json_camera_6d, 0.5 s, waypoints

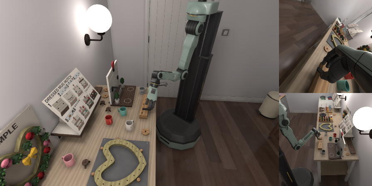R 90 108 1239, -23 77 60, -15 58 -80, 24, tips 19 34 149, 31 78 150, 8 77 150, -13 48 79. Base. Camera 896, -1 -81 -58
{"arm": {"position": [0.090, 0.108, 1.239], "rotation": [0.962, 0.273, 0.017, -0.150, 0.578, -0.802], "gripper": 0.024, "thumb": [0.019, 0.034, 0.149], "index": [0.031, 0.078, 0.150], "middle": [0.008, 0.077, 0.150], "ring": [-0.013, 0.048, 0.079]}, "base": [0.000, 0.000, 0.000]}

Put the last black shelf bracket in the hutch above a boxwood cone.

{"arm": {"position": [0.089, 0.124, 1.251], "rotation": [0.962, 0.272, 0.017, -0.149, 0.577, -0.803], "gripper": 0.024, "thumb": [0.019, 0.035, 0.149], "index": [0.031, 0.077, 0.150], "middle": [0.008, 0.076, 0.150], "ring": [-0.013, 0.048, 0.079]}, "base": [0.000, 0.000, 0.000]}
